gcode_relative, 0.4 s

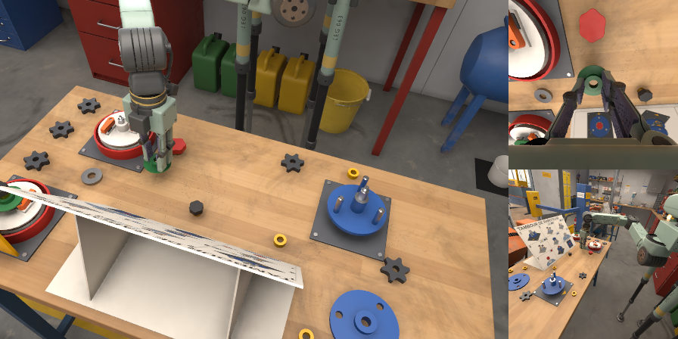R 677 -229 67, 8 -3 -100, 25 97 -1, 28. Camera 1168 23 680, -63 -6 -78, -15 99 5

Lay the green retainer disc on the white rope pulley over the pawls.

G91 G1 X-35.9 Y-47.0 Z42.8 A-2.5 B-5.8 C-9.4 S0.0
